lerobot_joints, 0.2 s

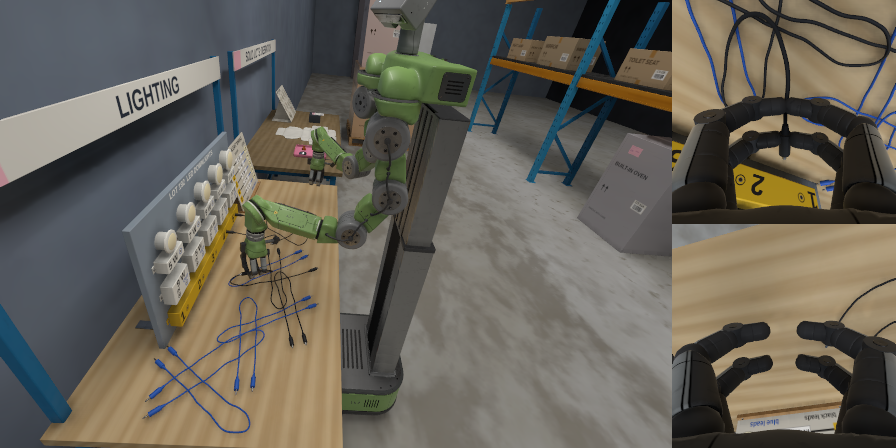R joints 57 -30 63 70 134 129 -3, 271 -485 919, 0 0 -100, 18 98 0, 22, tips 18 -19 131, 18 19 131, -18 19 131, -18 -20 131. L joints -8 -13 33 80 35 -118 -9, 458 168 864, 8 8 -99, -56 83 2, 0, tips 18 7 131, 18 -5 131, -18 -10 130, -18 13 130. Torso joints 820. Base. Camera 239 1014 1636, -5 -84 -54, -100 0 10
{"right_j1.pos": 56.6, "right_j2.pos": -29.7, "right_j3.pos": 62.7, "right_j4.pos": 69.7, "right_j5.pos": 133.9, "right_j6.pos": 128.9, "right_j7.pos": -2.6, "right_grip.pos": 18, "right_thumb_x.pos": 18.4, "right_thumb_y.pos": -19.2, "right_thumb_z.pos": 130.8, "right_index_x.pos": 18.4, "right_index_y.pos": 19.3, "right_index_z.pos": 130.7, "right_middle_x.pos": -18.4, "right_middle_y.pos": 18.9, "right_middle_z.pos": 130.9, "right_ring_x.pos": -18.4, "right_ring_y.pos": -19.6, "right_ring_z.pos": 130.7, "left_j1.pos": -7.6, "left_j2.pos": -12.7, "left_j3.pos": 32.5, "left_j4.pos": 80.3, "left_j5.pos": 35.0, "left_j6.pos": -118.4, "left_j7.pos": -9.2, "left_grip.pos": 0, "left_thumb_x.pos": 18.5, "left_thumb_y.pos": 7.2, "left_thumb_z.pos": 131.4, "left_index_x.pos": 18.4, "left_index_y.pos": -5.0, "left_index_z.pos": 131.4, "left_middle_x.pos": -18.4, "left_middle_y.pos": -9.7, "left_middle_z.pos": 130.2, "left_ring_x.pos": -18.4, "left_ring_y.pos": 12.9, "left_ring_z.pos": 129.7, "t1.pos": 819.6, "forward.pos": 0.0, "left.pos": 0.0, "turn_left.pos": 0.0}

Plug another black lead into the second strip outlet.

{"right_j1.pos": 56.5, "right_j2.pos": -29.6, "right_j3.pos": 62.7, "right_j4.pos": 69.6, "right_j5.pos": 133.9, "right_j6.pos": 128.9, "right_j7.pos": -2.5, "right_grip.pos": 18, "right_thumb_x.pos": 18.4, "right_thumb_y.pos": -19.5, "right_thumb_z.pos": 130.6, "right_index_x.pos": 18.4, "right_index_y.pos": 19.4, "right_index_z.pos": 130.7, "right_middle_x.pos": -18.4, "right_middle_y.pos": 19.5, "right_middle_z.pos": 130.8, "right_ring_x.pos": -18.4, "right_ring_y.pos": -19.5, "right_ring_z.pos": 130.9, "left_j1.pos": -4.2, "left_j2.pos": -5.5, "left_j3.pos": 27.7, "left_j4.pos": 75.9, "left_j5.pos": 33.5, "left_j6.pos": -112.0, "left_j7.pos": -32.2, "left_grip.pos": 0, "left_thumb_x.pos": 18.4, "left_thumb_y.pos": -8.2, "left_thumb_z.pos": 119.8, "left_index_x.pos": 18.4, "left_index_y.pos": 18.2, "left_index_z.pos": 112.3, "left_middle_x.pos": -18.4, "left_middle_y.pos": 12.3, "left_middle_z.pos": 115.0, "left_ring_x.pos": -18.4, "left_ring_y.pos": -8.7, "left_ring_z.pos": 115.4, "t1.pos": 819.6, "forward.pos": 0.0, "left.pos": 0.0, "turn_left.pos": 0.0}
